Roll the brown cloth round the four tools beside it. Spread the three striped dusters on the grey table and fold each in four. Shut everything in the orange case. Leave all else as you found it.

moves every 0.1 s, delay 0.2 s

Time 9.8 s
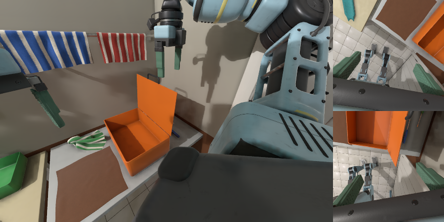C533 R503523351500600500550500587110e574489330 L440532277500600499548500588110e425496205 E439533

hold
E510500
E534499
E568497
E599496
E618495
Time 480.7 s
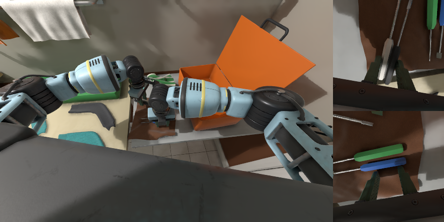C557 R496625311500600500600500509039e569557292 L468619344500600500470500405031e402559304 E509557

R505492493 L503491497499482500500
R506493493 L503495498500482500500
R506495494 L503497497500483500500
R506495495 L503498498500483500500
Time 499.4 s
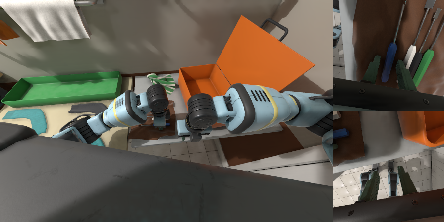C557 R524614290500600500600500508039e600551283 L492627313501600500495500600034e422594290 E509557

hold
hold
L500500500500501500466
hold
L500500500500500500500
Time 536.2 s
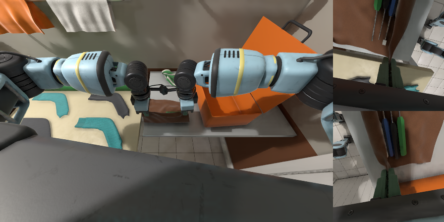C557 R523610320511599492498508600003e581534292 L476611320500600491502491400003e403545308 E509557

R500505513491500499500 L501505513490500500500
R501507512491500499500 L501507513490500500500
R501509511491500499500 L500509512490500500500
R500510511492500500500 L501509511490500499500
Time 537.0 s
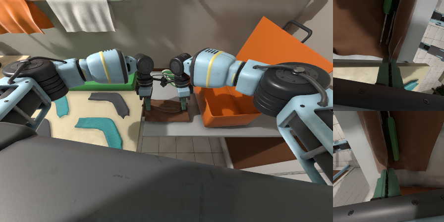C557 R523616332514593467498534594003e563545294 L477617331501592460501460408003e415551311 E509557

R500512507495500499500 L501510508494500500500
R501509506496500499500 L501507505496500500500
R500506503 L500505504498500500500
R500502501499500500500 L500502502499500500500
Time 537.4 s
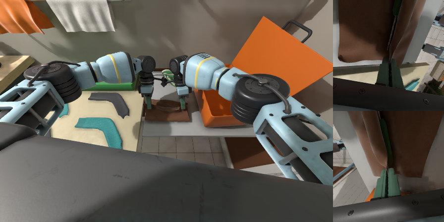C557 R523621335515590459499542591003e549552292 L477621335501587451501451413003e422555312 E509557

hold
hold
hold
R500502501 L500501501
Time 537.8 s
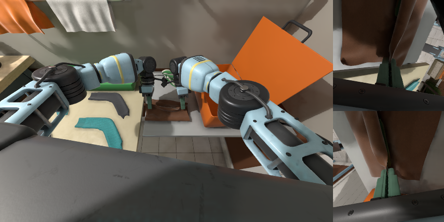C557 R523622336515589458499543590003e546553292 L477622335501586449501449414003e423556312 E509557

R500503501501500500500 L500503501499500500500
R500504500 L500505501
R500504501501500500510 L501506501498500500505
R500503500501499500505 L501504501
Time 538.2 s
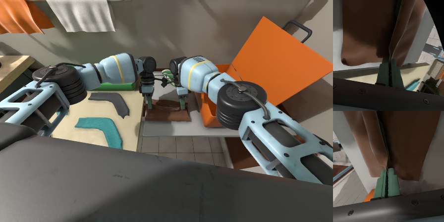C557 R523623336515590458499542591003e546554292 L477623336501586449501449414003e424556312 E509557

R500502500 L500503501499500500506
R500501501501500500497
R500501501500500500512 L500500500500500500506
R500500502501500500500 L500500501501500500500
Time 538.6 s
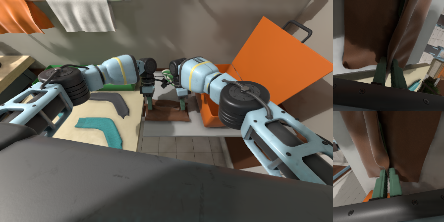C557 R523624336515590460498541591006e547554292 L477625336501585447501447415012e426557312 E509557

R500500502502500500500 L500500503503500500500e499495502
R500499506505500500500 L500500507506500501500
R501499511507500500500 L500499511510500501500
R500499513509500501500 L500498512512500500500
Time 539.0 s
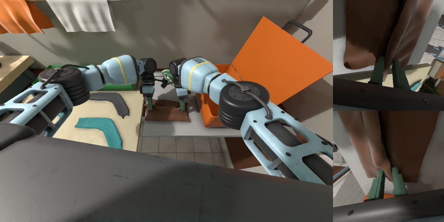C557 R523624337515591462498539592018e549553292 L478625337501586450501450414018e425556312 E509557

R501498512509500500503 L499498513513500500503
R502495510509500500500e519486504 L499496512514500500500
R502492508510500500503 L500492511515500500503
R503489507510500500500 L499489510515500500500
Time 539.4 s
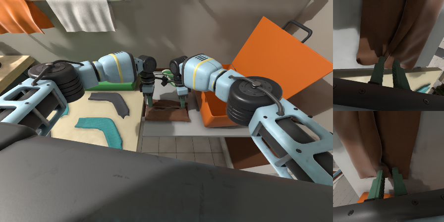C557 R523623342515595474498527596021e555549294 L477624342500594466502466406021e421552312 E509557

R503487506510500501504 L500487511514500500504e488485499
R503486505511500501500 L500486511512500500500
R504485504511500500503 L499484511511500500500
R503488502509500500500 L499487509509500500500
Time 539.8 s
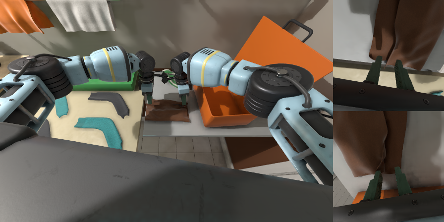C557 R525618345514598488498512599028e565541294 L477619347500599487501487401028e415546312 E509557

R502491501507500500500 L499489507507500500500
R502495501 L500494504
L500498502501500500503
R500500500
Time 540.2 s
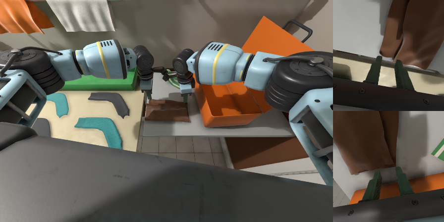C557 R526613345514599501498500600031e571536294 L477613351500600500501500400028e413544311 E509557

hold
hold
hold
R495501498500500501495 L499500501
R489501495500500502484 L497499502
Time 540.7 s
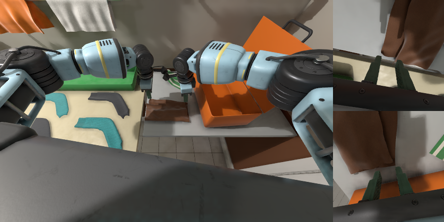C557 R526613345514599500498500600031e571536294 L477613351500600500501500400031e413544311 E509557

R482502491500501504500 L495498504500499501500
R477503489500501505494 L493497505
R476504489500500504500 L493497505
R477505489500500504500e493501501 L493497504
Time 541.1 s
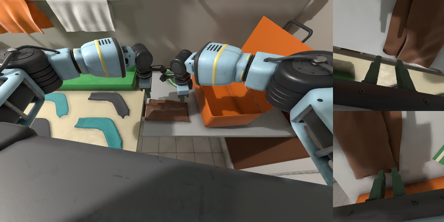C557 R519614342509600500499500600007e570538294 L475613352499600500502500400031e412543311 E509557

R478506489500500504500e493501501 L494497503
R479507490500500504493 L494497502
R480507491500500504500 L495497502
R482508492500500503500 L495499502
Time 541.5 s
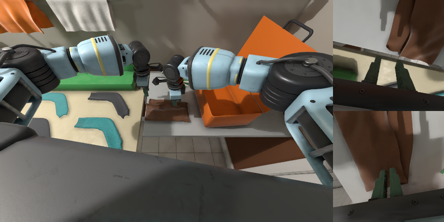C557 R509616337503600500499500600000e567539294 L472611354499600500502500400031e411542311 E509557

R487508494500500502500
R494509497 L498500501
R498507499
R500505500 L500500500
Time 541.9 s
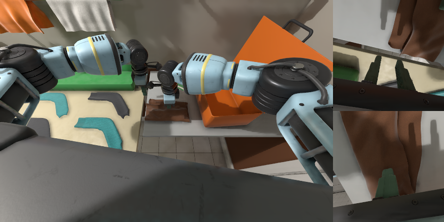C557 R504620335500600500499500600000e564541294 L471611354499600500502500400031e410542310 E509557

R500503500
hold
hold
hold
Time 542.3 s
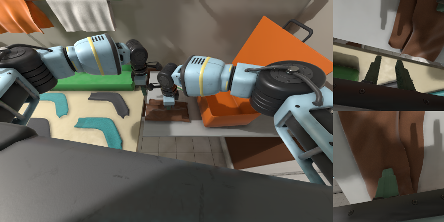C557 R503621334500600500499500600000e564542294 L471611354499600500502500400031e410542310 E509557

hold
R500501500
R500503500
R500503500
R500503500
R500503500
R500503500
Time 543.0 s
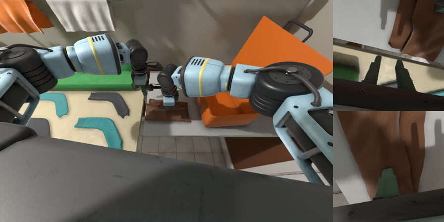C557 R503622334500600500499500600000e564543294 L471611354499600500502500400031e410542310 E509557

R500502500
R500503500
R500503500
R500500500
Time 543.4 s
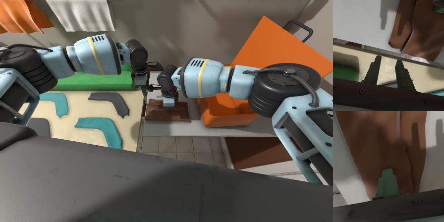C557 R503624334500600500499500600000e564544294 L471611354499600500502500400031e410542310 E509557

hold
hold
hold
hold
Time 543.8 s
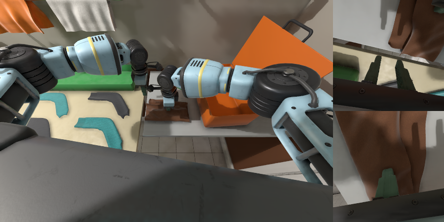C557 R503624334500600500499500600000e564544294 L471611354499600500502500400031e410542310 E509557

hold
hold
R501501499
R501501498
R500501496
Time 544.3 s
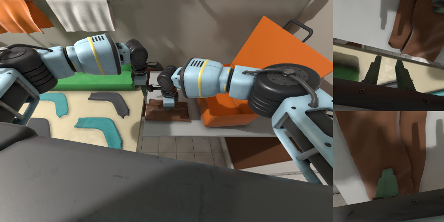C557 R503624334500600500499500600000e564544294 L471611354499600500502500400031e410542310 E509557

R500501494
R500501493
R500501493
R500501493
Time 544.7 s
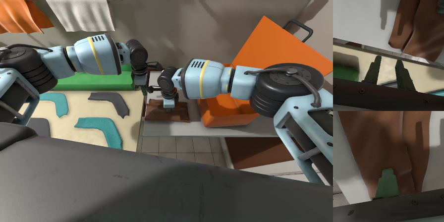C557 R503624332500600500499500600000e565543294 L471611354499600500502500400031e410542310 E509557

R501501494
R501501494
R500501493
R500501493
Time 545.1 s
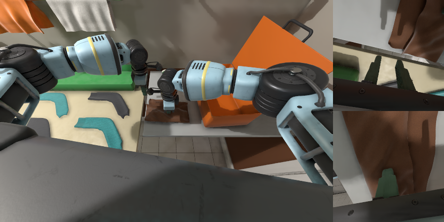C557 R504624329500600500499500600000e567543294 L471611354499600500502500400031e410542310 E509557

R500501493
R500501493
R500500493
R500500495
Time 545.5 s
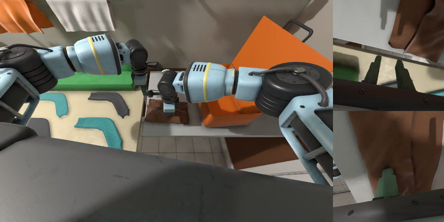C557 R504624326500600500499500600000e568543294 L471611354499600500502500400031e410542310 E509557

R500501496
hold
R500501499
hold
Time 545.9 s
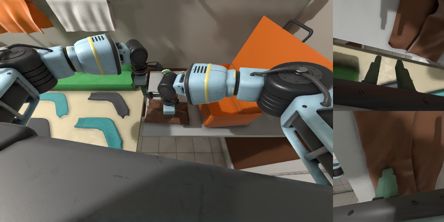C557 R504624324500600500499500600000e569543294 L471611354499600500502500400031e410542310 E509557

hold
R500498500
R500496500
R500494501
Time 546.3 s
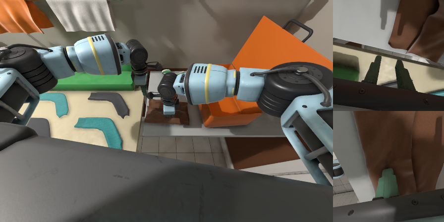C557 R504624324500600500499500600000e569543294 L471611354499600500502500400031e410542310 E509557

R499493503
R499494507
R499497510
R499499512
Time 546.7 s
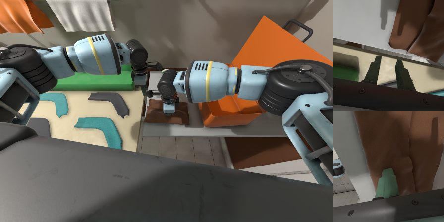C557 R503621325500600500499500600000e568541294 L471611354499600500502500400031e410542310 E509557

R499501511
R499503507
R499505503
R500506501
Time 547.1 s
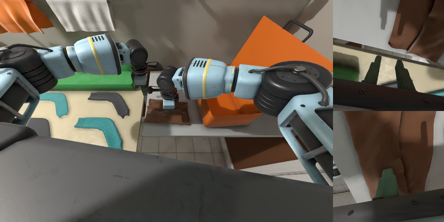C557 R503621330500600500499500600000e566543294 L471611354499600500502500400031e410542310 E509557

R500505501
hold
hold
hold
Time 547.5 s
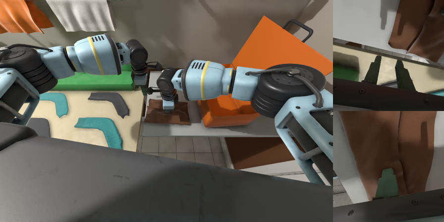C557 R503623330500600500499500600000e566544294 L471611354499600500502500400031e410542310 E509557

R500501500
R500502500
R500503500
R500500500
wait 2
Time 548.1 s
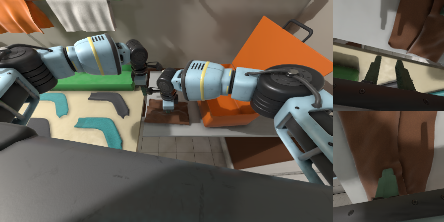C557 R503624330500600500499500600000e566544294 L471611354499600500502500400031e410542311 E509557

hold
hold
hold
hold
R500501499
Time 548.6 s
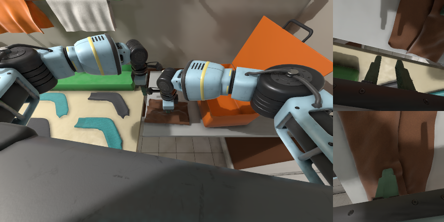C557 R503624330500600500499500600000e566544294 L471611354499600500502500400031e410542310 E509557

R501501497500499500500
R501501495
R500502494500499500500
R500501493500498500500
R500501493
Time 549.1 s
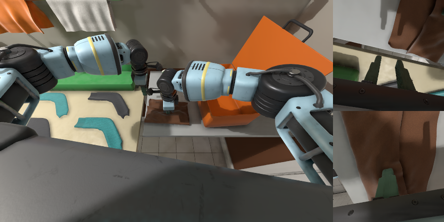C557 R503624329500600500498500600000e567544294 L471611354499600500502500400031e410542311 E509557

R500501493500499500500
R500501492500499500500
R501501493500498500500
R501501493
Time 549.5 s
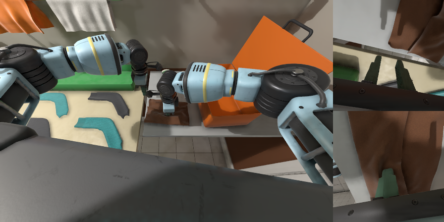C557 R503624326500600500496500600000e568544294 L471611354499600500502500400031e410542310 E509557

R501501493500499500500
R500501493500499500500
R500501493499498500500
R500501493
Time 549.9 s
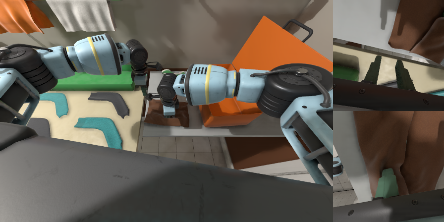C557 R503624323500600500493499600000e570543294 L471611354499600500502500400031e410542310 E509557

R500501493500499500500
R500501493500499500500
R500501494500498500500
R500501496
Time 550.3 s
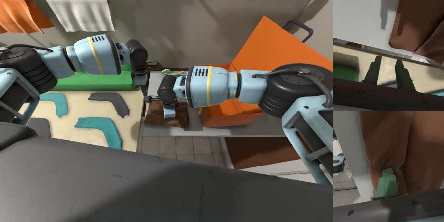C557 R503624319500600500491500600000e571543294 L471611354499600500502500400031e410542310 E509557

R500501497
hold
hold
hold
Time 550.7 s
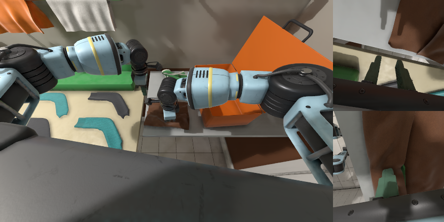C557 R503624318500600500490500599000e571543294 L471611354499600500502500400031e410542310 E509557

hold
R501499501500500500510
R501496502500500500509 L501501500
R502491503 L501502500
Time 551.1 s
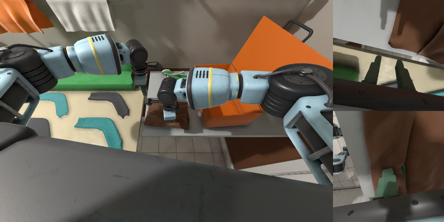C557 R503624318500600500490500599006e571543294 L471611354499600500502500400031e410542310 E509557

R504488505500501500505 L501503500
R508489510500502499500 L502503500
R513490516500502498510 L503504500500500500503
R517491520500503497500 L504504501
